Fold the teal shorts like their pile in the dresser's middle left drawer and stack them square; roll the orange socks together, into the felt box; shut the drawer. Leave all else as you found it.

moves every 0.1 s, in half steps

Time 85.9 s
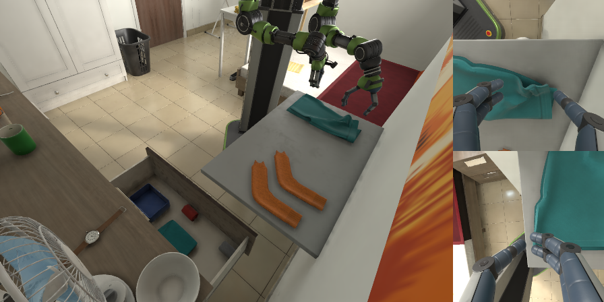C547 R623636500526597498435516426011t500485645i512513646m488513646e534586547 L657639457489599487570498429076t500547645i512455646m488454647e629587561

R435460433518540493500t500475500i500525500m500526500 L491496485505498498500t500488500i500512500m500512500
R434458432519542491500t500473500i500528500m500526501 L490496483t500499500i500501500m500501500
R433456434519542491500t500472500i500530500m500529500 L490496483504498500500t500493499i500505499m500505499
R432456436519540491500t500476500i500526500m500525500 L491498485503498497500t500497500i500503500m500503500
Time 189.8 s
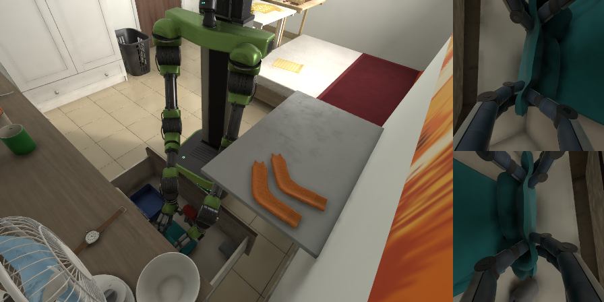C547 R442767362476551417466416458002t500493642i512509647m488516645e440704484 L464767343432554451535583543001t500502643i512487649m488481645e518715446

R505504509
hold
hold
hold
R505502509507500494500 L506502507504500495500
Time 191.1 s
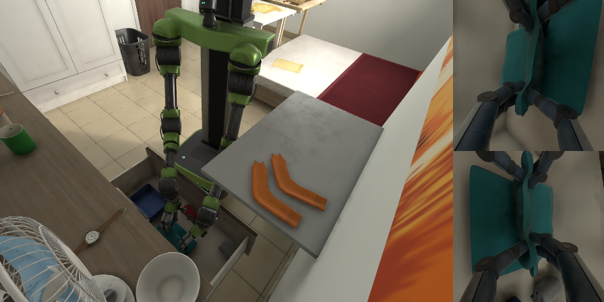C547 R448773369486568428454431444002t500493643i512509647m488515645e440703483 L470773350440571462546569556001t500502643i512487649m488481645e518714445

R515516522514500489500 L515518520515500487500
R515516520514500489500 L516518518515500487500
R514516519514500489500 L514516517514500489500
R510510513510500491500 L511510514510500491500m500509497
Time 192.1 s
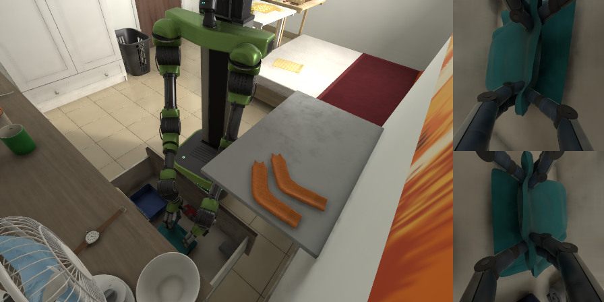C547 R451777373492576435449441437002t500493643i512509647m488515645e440701481 L473777354447579470551558563001t500502643i512487649m488481645e517713442

R503504508503500497500 L506504507503500497500
R508508512504500495500 L509508510504500495500
R510510513506500496500 L512508512507500494500
R511512516506500496500 L511510514507500494500
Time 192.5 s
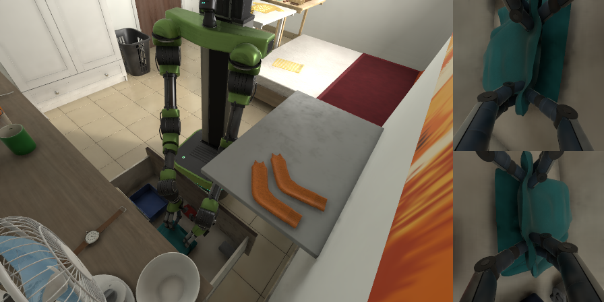C547 R452778374493577437448443436002t500493643i512509647m488515645e440701481 L474778355448580471552556564001t500502643i512487649m488481645e517713442

R511510514506500496500 L511510514507500494500
R509510515504500495500 L511510514
R510510513504500495500 L510510513504500495500
R508508512504500495500 L509508510
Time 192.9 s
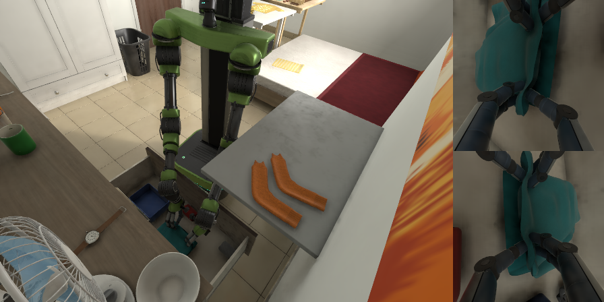C547 R454780376495579439447447434002t500493643i512509647m488515645e440701481 L476781357450583474554553566001t500502643i512487649m488481645e517713443

L506504507503500497500
hold
L501500503
hold
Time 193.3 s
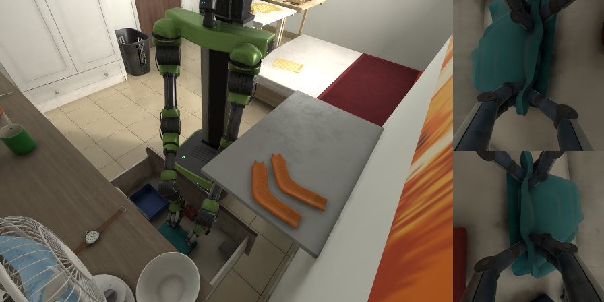C547 R454781377496580441446448434002t500492643i512509647m488515645e440701480 L477781358451584476554551567001t500503643i512487649m488481645e517713443

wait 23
R499498502i500480491 Li500524489
R499496502t500509495i500488494m500494498 L500496500t500492494i500516492m500506498
R499494502t500494501i500503498m500502501 Lt500508500i500502496m500501500
Rt500484502i500514499m500508502 L500494500t500520502i500491498m500497502
R497494501t500483503i500516500m500509502 L499494502t500521503i500489499m500495502
R497492501t500484502i500515500 Lt500518502i500488500
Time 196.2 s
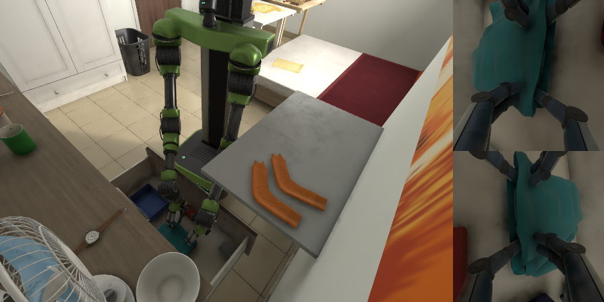C547 R454781377496580441446448434022t500480645i512519646m488521646e440701481 L477781358451584476554551567021t500518645i512482646m488479646e517713442

R499492502t500492501i500506500 L499494502t500509501i500494500m500498501
R501492503i500501500m500501500 L501494503501500498500i500499500
R501492503 L501492503t500504501
R501490503 L501490503
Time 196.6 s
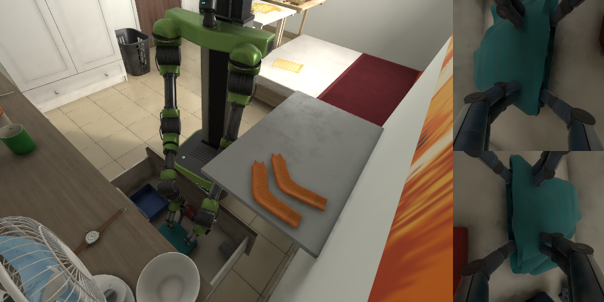C547 R454780377496580441446448434034t500473646i512525646m488524647e440701481 L477780358452584476555550567032t500525645i512477646m488477647e517713443

R503484503t500502500i500499500m500498500 L502486505
R504478506497500501500t500506498i500497499m500496499 L504480506497500501500t500501500
R506476507t500502500i500499500m500501500 L506476507t500498500
R505474509i500501500m500502500 L505474509t500497500
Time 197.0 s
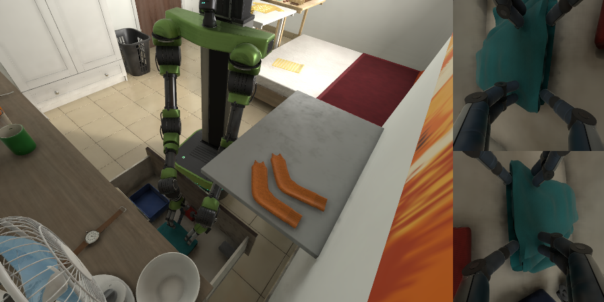C547 R455777378496580440446448434029t500476645i512523646m488522646e440703483 L477778359452584475554551567033t500527646i512477646m488477647e517714444

R505476509i500501501 L505474509499500502500
R505474509497500501500 L505474509499500502500
R506466507497500503500 L505466509497500503500
R506456507496500505500 L506456507494500504500
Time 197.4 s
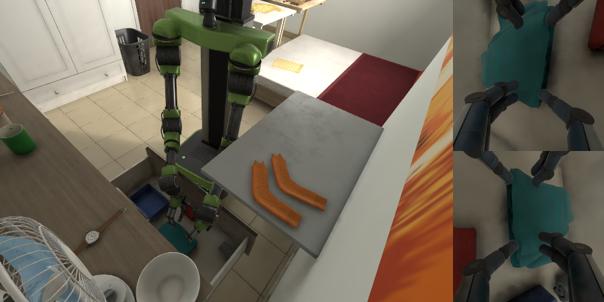C547 R455773379495579439447447434032t500475646i512524647m488524646e440705486 L478774360451583475554552566031t500525646i512477646m488477647e518715446

R506448507493500506500 L505448509493500506500
R506446507493500506500 L504446506493500506500
R505446509493500506500 L503446508493500506500
R506448507494500504500 L504448506494500504500
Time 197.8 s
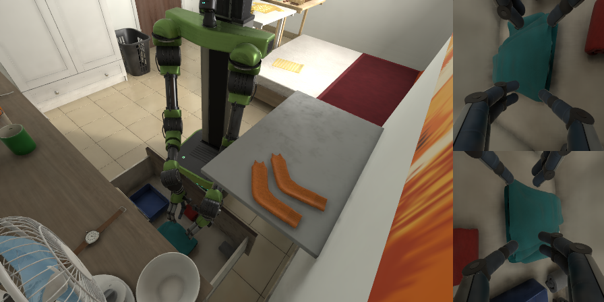C547 R456765380493577437448443436032t500475646i512524647m488524646e441708490 L479765361449581471552556564031t500525646i512477646m488477647e519717449

R502462505 L504462506497500503500
hold
R499492502499500502500
hold
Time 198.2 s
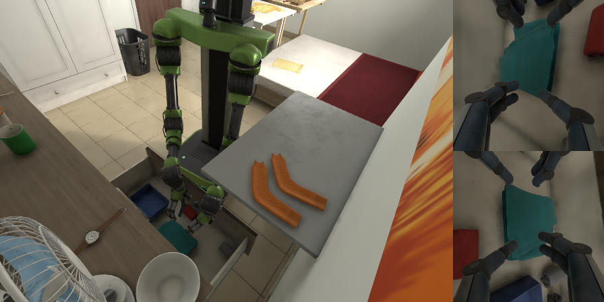C547 R457760380492576436449441437032t500475646i512524647m488524646e441709491 L479761361448580470552558563031t500525646i512477646m488477647e520717450

hold
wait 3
R500498500 L498498499
hold
hold
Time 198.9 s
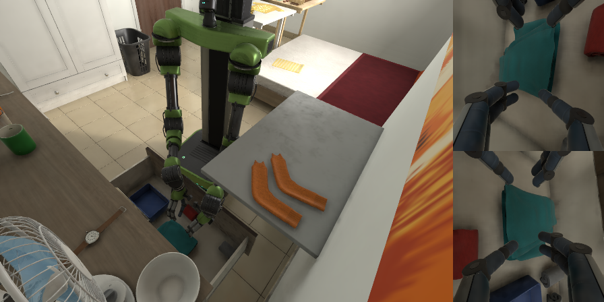C547 R457760380492576435449441437032t500475646i512524647m488524646e441708491 L479761361447580470552558563031t500525646i512477646m488477647e520717450

R500498500
hold
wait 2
R470490498489492504500t500493500i500507500m500507500 L488490503491508500500t500507500i500492501m500492500
R443482497480486506500 L474482504483516499500i500492501
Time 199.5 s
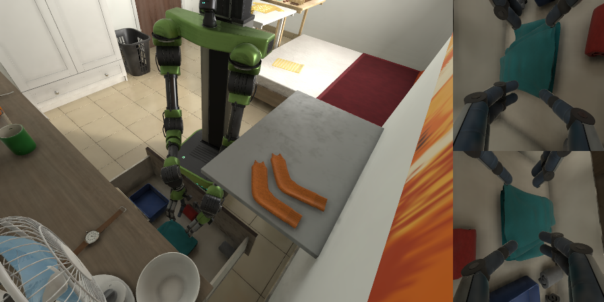C547 R455760379492574433451439438038t500472646i512527647m488527646e441709491 L478760361447579470553559561037t500528646i512474647m488474647e520717450

R418476497474480510500 L462474507477522499500i500493500
R412472501470478513500 L456470507472524499500
R411470505469478517500 L457470509472526499500
R412468512470478520500 L457470509472526499500
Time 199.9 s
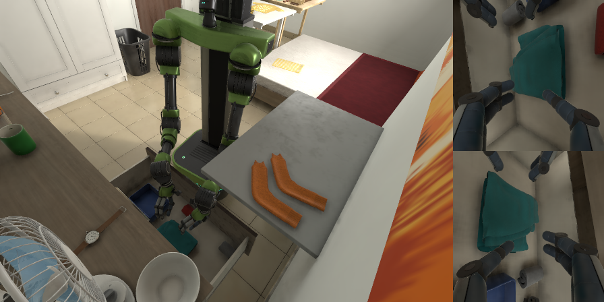C547 R441755379496562422463426443046t500468646i512531647m488531646e436713498 L471756362443575466561566545045t500531646i512469647m488469647e519718453

R414466517472478520500 L458468510472526499500
R414464522473478523500 L458466512472524499500
R416464527474480524500 L459466515473524497500
R418462532474480526500 L460464517473524497500
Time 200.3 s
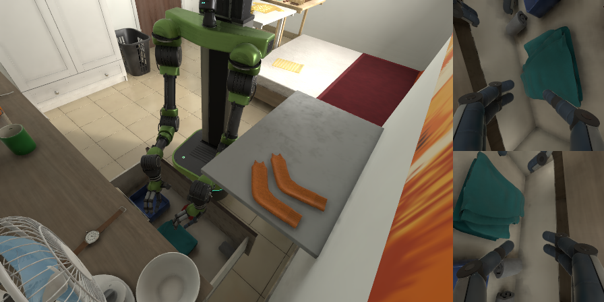C547 R427749382500549413479415452046t500468646i512531647m488531646e432717506 L465751364439570463566570525045t500532646i512469647m488469647e518720457

R422462538475480526500 L460464517473526497500
R424462543476480529500 L462464518473526497500
R426462549479480532500 L463462521473526497500
R429460552481482533500 L463460521471524496500
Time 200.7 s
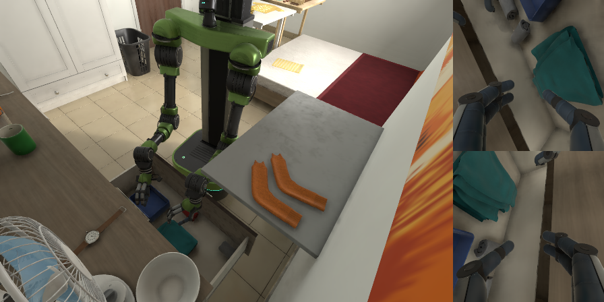C547 R415743388503538408499408462046t500468646i512531647m488531646e429720515 L458745366435566462570571505045t500532646i512469647m488469647e517721461

R432460556483482534500 L464460523471524496500
R435460559483482534500 L465460524471524496500
R438462562484484537500 L465460524473524497500
R441462566486484537500 L467460527473524497500
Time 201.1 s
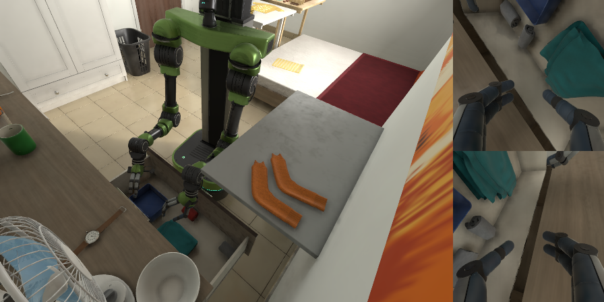C547 R404737397506530405520406472046t500468646i512531647m488531646e429723525 L452738370432562461571569484045t500532646i512469647m488469647e517722465

R444462569490484539500 L467458527472524494500
R447462573491486540500 L468458528472524494500
R449464576493486541500 L469456530472524494500
R453464578494486543500 L471456531472524494500
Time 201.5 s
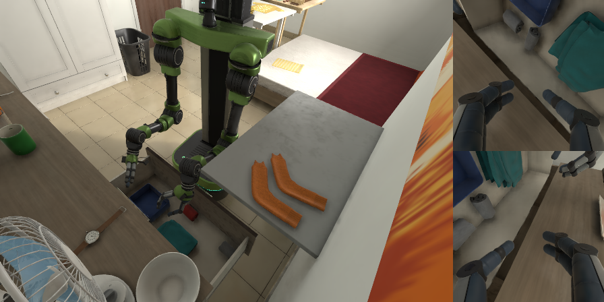C547 R396731409508527404542412479046t500468646i512531647m488531646e431724534 L447732374429558461570562465045t500532646i512469647m488469647e517722468

R455464579496488544500 L472456534472524494500
R460466576498488540500 L476458531474522495500
R472476555498492530500 L481468522479516498500
R484486532499496517500
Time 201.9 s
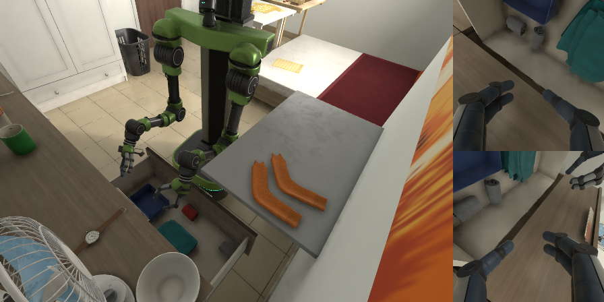C547 R390726420509527404561422483046t500468646i512531647m488531646e434725542 L443726379426555462567554449045t500532646i512469647m488469647e518723471

hold
hold
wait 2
R502498501
R502492501e500494500 L502492501e500494500
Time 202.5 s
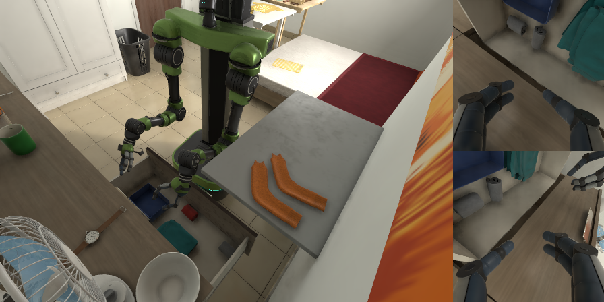C547 R389726421508527404562424484046t500468646i512531647m488531646e434725543 L443725379426555462566554448045t500532646i512469647m488469647e518723472

R502486501e500486500 L501486503e498486499
R500476500e500476500 L501476503e498476499
R500468500e500468500 L499468502e498468499
R499460502e500460500 L500460500e498460499
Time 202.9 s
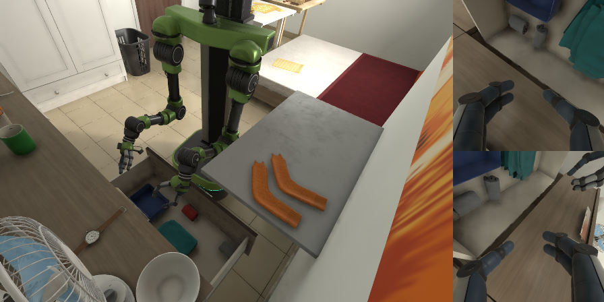C547 R389722421508527404562423484046t500468646i512531647m488531646e434722543 L443721379426555462566554448045t500532646i512469647m488469647e519720472

R501452503e500452500 L500452500e499452497
R501444503e498448499 L502444501e499446497
R502436501e497444497 L502436501e497444497
R500432500e498444495 L502432501e496442494
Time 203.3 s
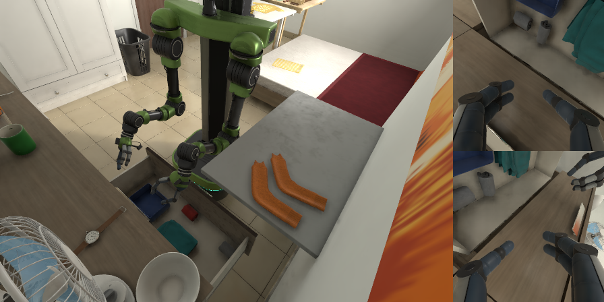C547 R389713421508527404562423484046t500468646i512531647m488531646e434714543 L443712379426554461566554448045t500532646i512469647m488469647e518712472

R500434500e498444495 L500434500e496442494
R500440500e499444497 L499438502e497444497
R502444501e500444500 L501444503e498444499
R502444501e500444500 L501444503e500444500
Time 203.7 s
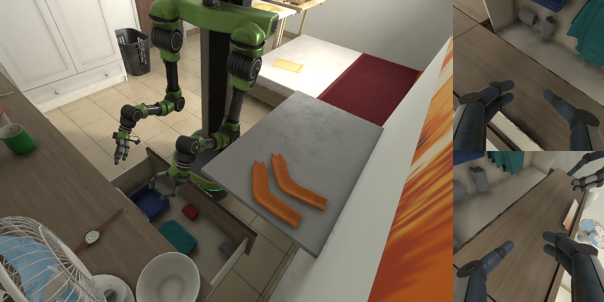C547 R389703421508527404562423484046t500468646i512531647m488531646e434705542 L443703379426555462566554448045t500532646i512469647m488469647e518703471

R501444503e500444500 L502444501e500444500
R501442503e498444499 L502442501e499444497
R499444502e500444500 L502444501e498444499
R500442500e499444497 L501442503e498444499
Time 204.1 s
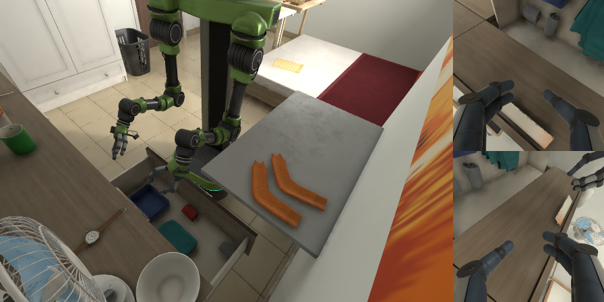C547 R389694421508527404562423484046t500468646i512531647m488531646e434696543 L443694379426555462566554448045t500532646i512469647m488469647e518694471

R500444500e499444497 L499444502e498444499
R502444501e500444500 L499446502e498444499
R501442503e500444500 L500444500e499444497
R501442503e500444500 L502442501e498444499
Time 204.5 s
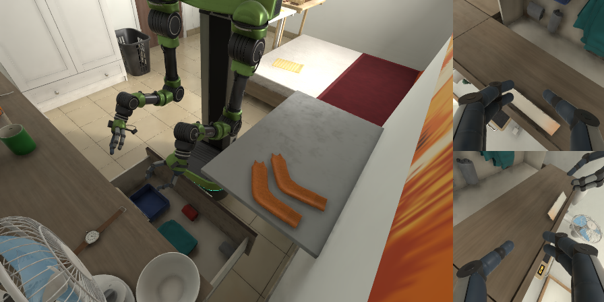C547 R389685421508527404562423484046t500468646i512531647m488531646e434687542 L443685379426555462566554448045t500532646i512469647m488469647e518685471

R501444503e500444500 L502442501e498444499
R502446501e500444500 L501444503e500444500
R502442501e499444497 L501442503e498444499
R500442500e499444497 L501442503e498444499
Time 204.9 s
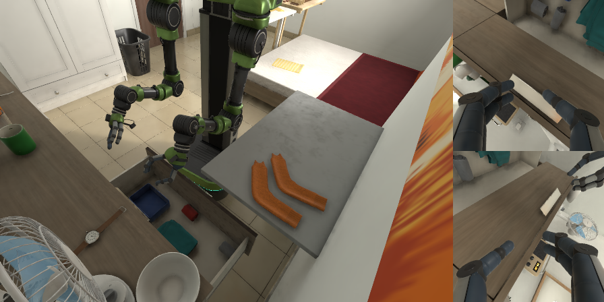C547 R389676421508527404562423484046t500468646i512531647m488531646e434678543 L443676379426555462566554448045t500532646i512469647m488469647e518676472

R500442500e499444497 L502442501e499444497
R499444502e498444499 L500444500e499444497
R501446503e500444500 L500446500e498444499
R501442503e500444500 L500442500e499444497
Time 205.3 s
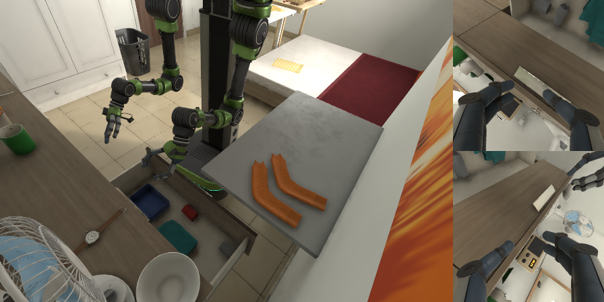C547 R389667421508527404562423484046t500468646i512531647m488531646e434669542 L443667379426555462566554448045t500532646i512469647m488469647e518667471

R502442501e500444500 L501444503e498444499
R502440501e499444497 L501440503e499444497
R502444501e499444497 L501444503e500444500
R502442501e499444497 L502442501e499444497
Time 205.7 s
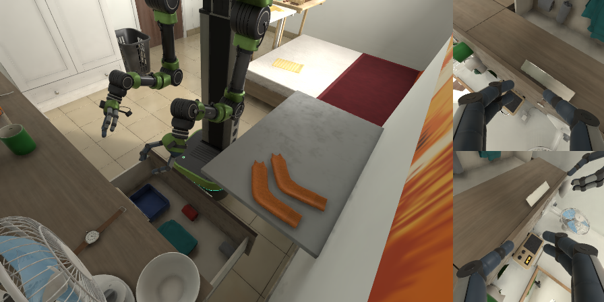C547 R389658421508527404562423484046t500468646i512531647m488531646e434660542 L443658379426555462566554448045t500532646i512469647m488469647e518658471

R501446503e500444500 L502446501e500444500
R501446503e500444500 L502446501e500444500
R501442503e499444497 L501442503e498444499
R500442500e499444497 L501442503e499444497
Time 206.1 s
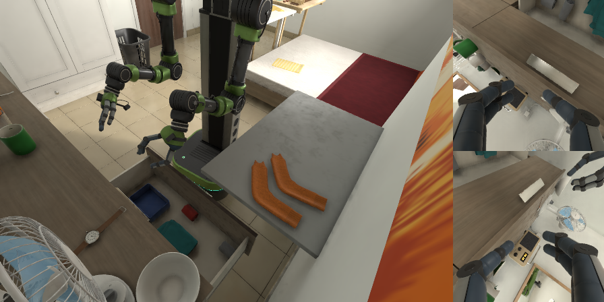C547 R389649421508528404562423484046t500468646i512531647m488531646e434651543 L443649379426555462566554448045t500532646i512469647m488469647e518649472

R500444500e499444497 L501442503e498444499
R500444500e498444499 L500444500e498444499
R501442503e498444499 L500442500e499444497
R501444503e500444500 L502444501e498444499
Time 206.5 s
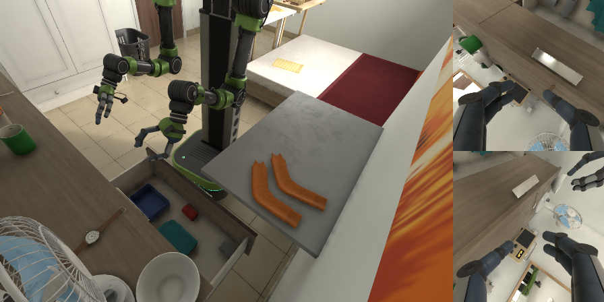C547 R389640420508527404562423484046t500468646i512531647m488531646e434642542 L443640379426555462566554448045t500532646i512469647m488469647e518640471

R501444503e500444500 L501444503e498444499
R501444503e498444499 L501444503e498444499
R502444501e498444499 L501444503e498444499
R502448501e500444500 L501450503e500444500
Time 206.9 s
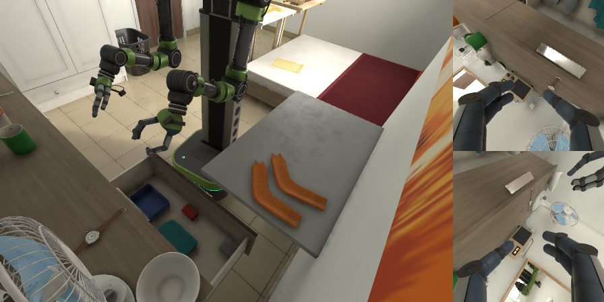C547 R389633421508527404562423484046t500468646i512531647m488531646e434633543 L443632379426555462566554448045t500532646i512469647m488469647e518631472

R502456501e501446503 L502456501e503446503
R501466503e501456503 L502466501e501456503
R501474503e500468500 L502474501e500470500
Re500482500 L501482503e498482499
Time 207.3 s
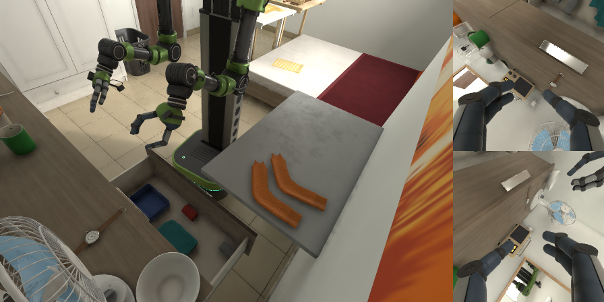C547 R389627421508527404562423484046t500468646i512531647m488531646e434626543 L443626379426555462566554448045t500532646i512469647m488469647e519624472

hold
hold
hold
hold
B500501503
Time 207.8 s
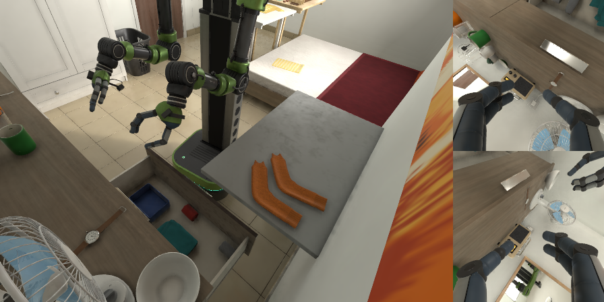C547 R389626421508527404562423484046t500468646i512531647m488531646e434625543 L443625379426555462566554448045t500532646i512469647m488469647e519623472

B501506513
L502498501 B501513527
B501520541
B501526553
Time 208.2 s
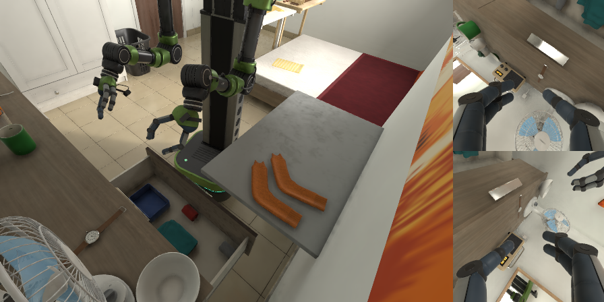C547 R404626408517527405563423490046t500468646i512531647m488531646e438625536 L462625372430555455571553454045t500532646i512469647m488469647e527623472

B502530562
B502534569
B501535573
B501536575
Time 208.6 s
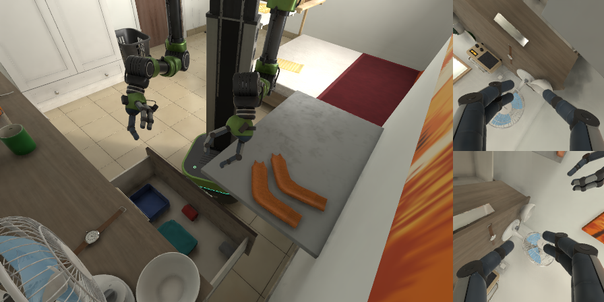C547 R439626387534528410564423501046t500468646i512531647m488531646e450625518 L502625362439555443578554468045t500532646i512469647m488469647e550623472

B501535573
B501533568
B501529561
B502524551
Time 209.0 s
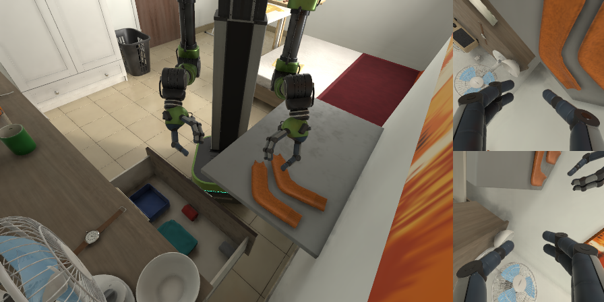C547 R486626372553528420563424515046t500468646i512531647m488531646e466625503 L554625361453554431583554486045t500532646i512469647m488469647e573623478

B501518538
B501511524
B500504510
hold
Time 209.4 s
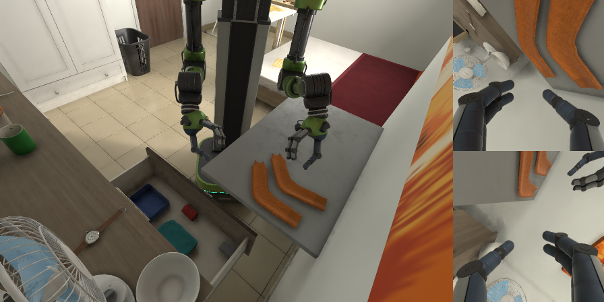C547 R499626369558528423562424519046t500468646i512531647m488531646e472625497 L567625362457554428584554491045t500532646i512469647m488469647e581623482

hold
hold
hold
hold
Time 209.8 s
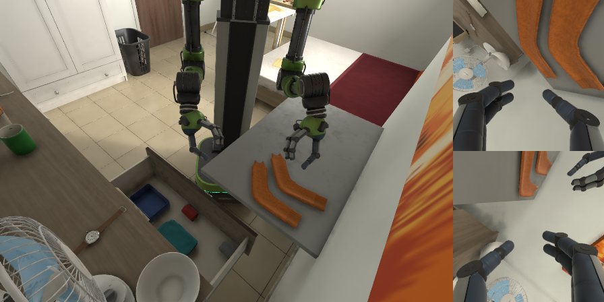C547 R498626369558527423562423519046t500468646i512531647m488531646e472625497 L566625362457555428584554491045t500532646i512469647m488469647e581623482

R512498503500490511500 L501498494502504494500
R519498506500478520500 L497498486505510489500
R528498506500470526500 L494498478507514483500
R533498505501466529500 L495500476508516482500
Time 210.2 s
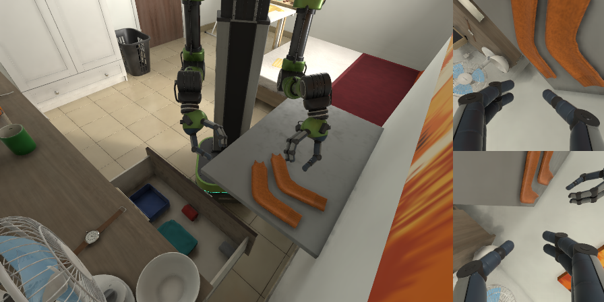C547 R502626370563533430566430526046t500468646i512531647m488531646e472625495 L566625360457559432586549488045t500532646i512469647m488469647e581622478

R534498506500466530500 L495500476508516482500
R534500506499466532500 L495500476508516482500
R534500508499466532500 L495500476508516482500
R534500506500464530500 L495500476506516481500
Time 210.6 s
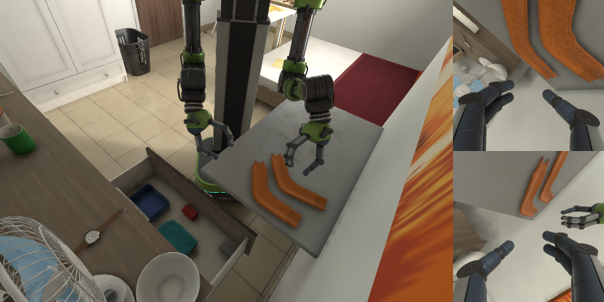C547 R507626371568545442571442540046t500468646i512531647m488531646e473624491 L565626356457566439590541482045t500532646i512469647m488469647e580620471

R534502506500464530500 L495502476508516482500
R534502506500464530500 L495504476508516482500
R534504506500466530500 L495504476508516482500
R536502507500466530500 L495506476508518482500
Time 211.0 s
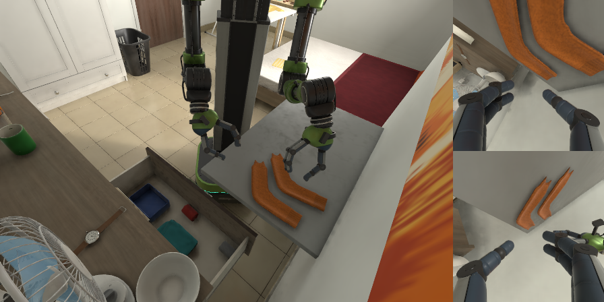C547 R513627372570557456571455554046t500468646i512531647m488531646e474624485 L564627352459573446591532475045t500532646i512469647m488469647e579618465

R536504507498466530500 L495506476508518482500
R536504507498464530500 L495508476509518480500
R536508507498464530500 L493508475509516480500
R536508507498464530500 L493508475508516482500
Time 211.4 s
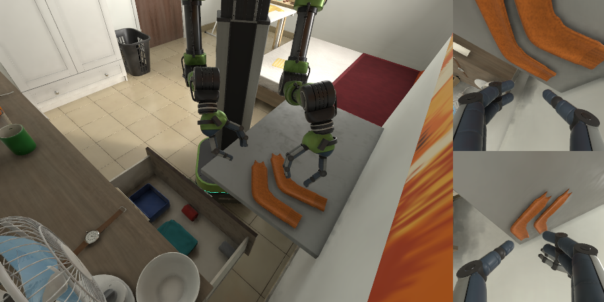C547 R519629373567568469566467568046t500468646i512531647m488531646e476623480 L564629348463580454591524467045t500532646i512469647m488469647e578615459

R536510507497464531500 L493510475508516482500
R536512507497464531500 L495512476508518482500
R536512507498466530500 L495514476508518482500
R536514507498466530500 L495514476510518482500
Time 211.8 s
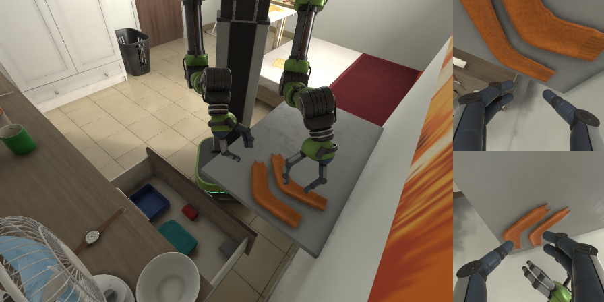C547 R524631375559578480555478580046t500468646i512531647m488531646e479622475 L563631344467586461590517459045t500532646i512469647m488469647e576612453

R536514507498466530500 L495514476510516482500
R538516508496464529500 L493514475510516482500
R538516508496464529500 L493518475509518480500
R538518508496464529500 L493518475509518480500
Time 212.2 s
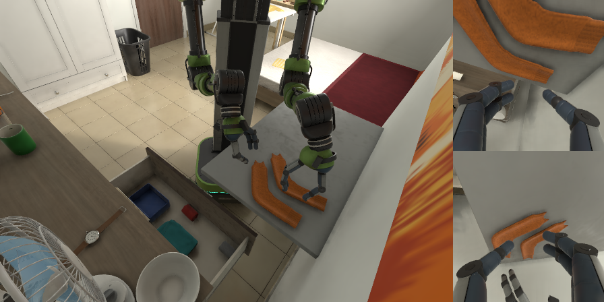C547 R530634376548587489541488590046t500468646i512531647m488531646e482620471 L562634339472591470587510452045t500532646i512469647m488469647e575609447

R538520508496464529500 L495520476509518480500
R536520507496466529500 L495520476510518482500
R537520510496466529500 L493520475510518482500
R538520508495466531500 L493522475510518482500
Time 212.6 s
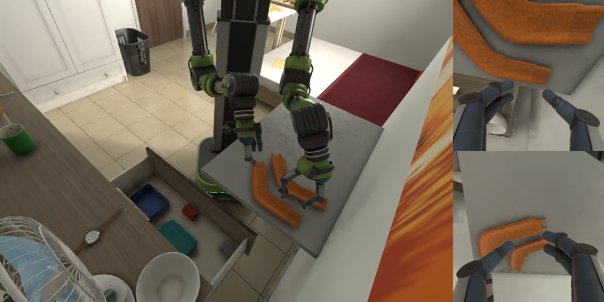C547 R536638377535594496524496597046t500468646i512531647m488531646e486619469 L561638335479595477582505443045t500532646i512469647m488469647e573605442

R538520508495464531500 L493522475510518482500
R535522509496466529500 L494520478510516482500
R525514507498476519500 L496514485506512487500
R514508504498486510500
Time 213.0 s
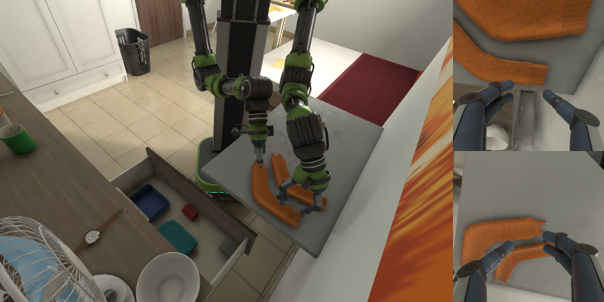C547 R541641378521598499508500600046t500468646i512531647m488531646e490618467 L561641332486598484577501437045t500532646i512469647m488469647e571600436

hold
hold
hold
hold
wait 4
